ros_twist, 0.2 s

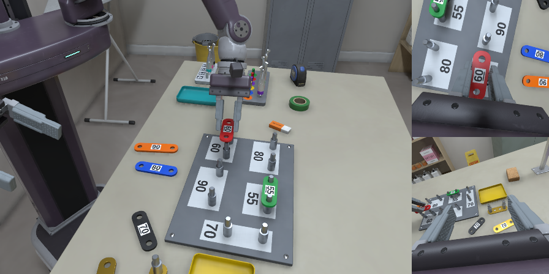R 479 -183 260, 83 42 -38, 42 -90 -8, 94. L 530 223 98, 26 -42 -87, -85 -52 0, 31. Camera 895 -270 557, -52 58 -63, 76 65 -2

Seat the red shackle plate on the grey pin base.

right_twist: {linear: {x: 0.001, y: 0.003, z: 0.001}, angular: {x: 0.00, y: 0.00, z: 0.00}}
right_gripper: {position: 0.094}
left_twist: {linear: {x: 0.006, y: 0.051, z: -0.032}, angular: {x: 0.02, y: 0.00, z: -0.17}}
left_gripper: {position: 0.021}
